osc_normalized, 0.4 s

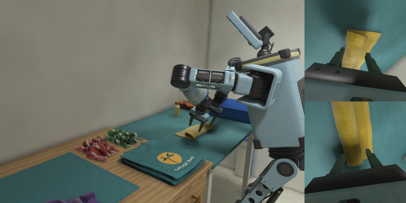R 411 -79 874, 34 17 -92, 94 0 34, 63. L 408 94 874, 33 -19 -92, 94 2 33, 62. Base. Camera -260 1378 1381, 60 -76 -24, -78 -63 2

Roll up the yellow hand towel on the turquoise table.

[-0.048, 0.003, -0.015, 0.003, -0.137, 0.002, -0.14, -0.046, -0.003, -0.017, -0.002, -0.148, 0.001, -0.13, 0.000, 0.000, 0.000]
